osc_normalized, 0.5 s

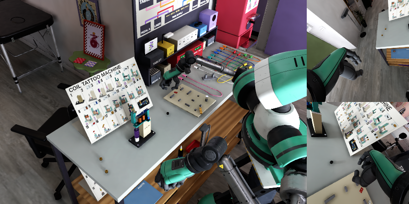R 385 -475 1000, 0 9 -100, 99 -10 -1, 10, tips 18 29 106, 18 65 108, 6 44 74, -10 40 66, -22 39 59. L 470 254 1197, 0 0 -100, -98 18 0, 21, tips 15 -29 124, 24 -65 125, 6 -65 126, -10 -40 66, -21 -40 59. Base. Camera 562 742 1950, -5 -76 -65, -100 7 0

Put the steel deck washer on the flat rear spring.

[-0.346, -0.563, -0.221, 0.018, -0.001, 0.451, 0.78, 0.000, 0.000, 0.000, 0.000, 0.000, 0.000, 0.000, 0.000, 0.000, 0.000, 0.000, 0.000, 0.000, 0.000, 0.000, 0.000, 0.000, 0.000, 0.000, 0.000, 0.000, 0.55, 0.000, 0.000, 0.000, 0.000, 0.000, 0.000, 0.000, 0.000, 0.000, 0.000, 0.000, 0.000, 0.000, 0.000, 0.000, 0.000, 0.000, 0.000]
